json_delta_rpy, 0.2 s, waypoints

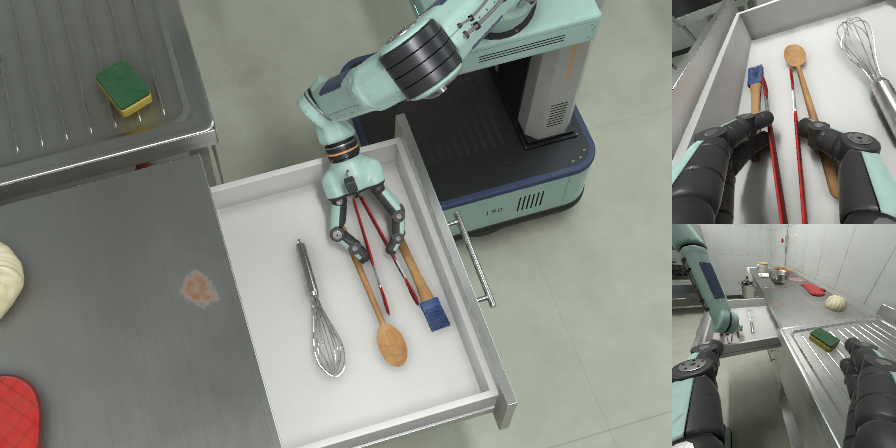R 543 1 344, 33 86 -38, 94 -35 2, 152, tips 0 -92 177, 15 90 178, -15 90 178. L 401 533 30, -11 76 -64, 98 -2 -18, 33, tips 0 29 178, 15 -23 178, -15 -29 179. Camera 695 1413 1868, -11 -46 -88, -96 28 -2

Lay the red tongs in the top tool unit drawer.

{"right": {"position": {"x": -0.1, "y": 0.0, "z": 0.2}}, "left": {"position": {"x": 0.0, "y": 0.2, "z": 0.0}, "grip": 0.34, "thumb": {"thumb_x": 0.0, "thumb_y": 11.0, "thumb_z": -2.0}, "index": {"index_x": 0.0, "index_y": -12.1, "index_z": 0.1}, "middle": {"middle_x": 0.0, "middle_y": -9.1, "middle_z": -2.0}}}
